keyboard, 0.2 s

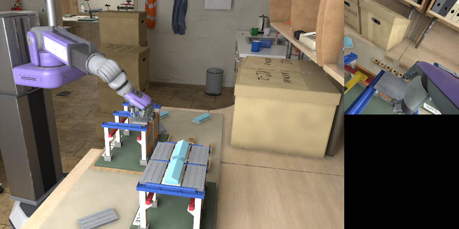R -103 465 1092, 1 97 24, 98 3 -17, 28, tips 15 12 122, 16 78 123, 7 33 70, -8 29 64, -17 31 56. Base. Camera 673, 1 38 92, 100 -2 0

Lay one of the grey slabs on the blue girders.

> f5 x15
